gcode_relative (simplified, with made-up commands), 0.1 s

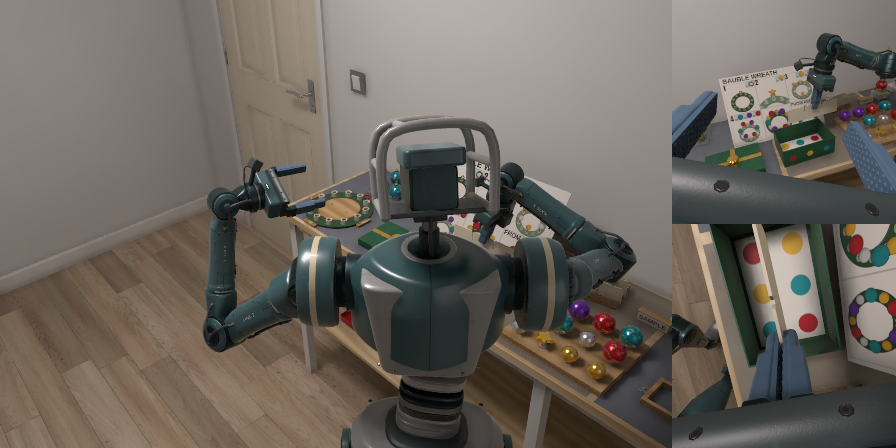R 476 -169 1007, 17 19 -97, 74 -67 0, 2. L 324 264 1253, 51 -86 -7, -83 -46 -32, 110. Base. Camera -902 45 1915, 84 11 -53, 10 -99 -6

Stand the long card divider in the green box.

T1 G91 G1 X10.7 Y10.2 Z-11.6 A0.0 B0.0 C0.0 S3.3
